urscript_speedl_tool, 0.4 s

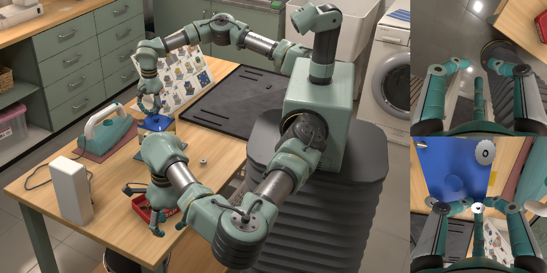R -205 904 1476, 0 100 -1, -66 1 76, 20, tips 0 -19 147, 15 9 147, -15 9 146. L -98 835 810, 0 100 0, -49 0 87, 37, tips 0 27 146, 23 -13 146, -23 -13 146. Base. Camera 1060, 0 57 82, 100 0 0

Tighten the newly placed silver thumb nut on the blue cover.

speedl(in_tool([0.001, 0.001, 0.000, 0.00, 0.00, 2.17]), a=5) # right
rq_move(245) # right
set_thumb([0.000, 0.000, 0.000]) # right
set_index([0.000, 0.000, 0.000]) # right
set_middle([0.000, 0.000, 0.000]) # right
speedl(in_tool([0.000, 0.000, 0.000, 0.00, 0.00, 0.00]), a=5) # left
rq_move(188) # left
set_thumb([0.000, 0.000, 0.000]) # left
set_index([0.000, 0.000, 0.000]) # left
set_middle([0.000, 0.000, 0.000]) # left
set_base([0.000, 0.000, 0.000])
